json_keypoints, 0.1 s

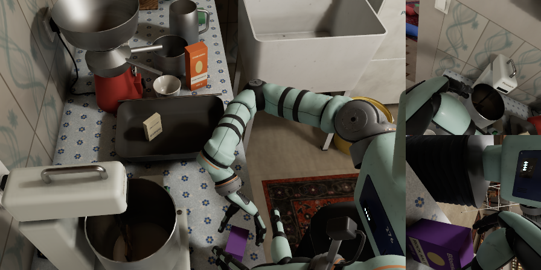R 403 -57 113, 26 62 -74, -92 39 0, 81, tips 13 -8 104, 18 86 105, 3 86 105. L 444 84 463, 20 -89 -40, -85 -37 39, 81, tips 13 10 103, 18 -89 104, 3 -89 105. Camera 525 281 950, -6 -62 -79, -100 9 0
{"right": {"points": [372.7, -131.5, 202.5, 449.9, -76.8, 113.1, 357.0, -38.0, 113.3], "thumb": [13.2, -7.5, 103.9], "index": [17.9, 86.4, 104.8], "middle": [3.5, 86.3, 105.2]}, "left": {"points": [419.5, 191.4, 511.3, 401.0, 65.9, 482.6, 486.0, 102.7, 443.3], "thumb": [12.7, 10.3, 103.3], "index": [17.8, -89.0, 104.3], "middle": [3.4, -89.5, 105.3]}}

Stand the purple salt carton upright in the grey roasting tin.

{"right": {"points": [375.1, -123.1, 188.8, 452.7, -69.2, 99.4, 360.2, -29.7, 99.5], "thumb": [13.3, -8.2, 103.8], "index": [18.0, 86.6, 104.7], "middle": [3.5, 87.0, 105.0]}, "left": {"points": [419.1, 191.3, 511.7, 400.6, 65.8, 482.8, 485.7, 102.6, 443.7]}}
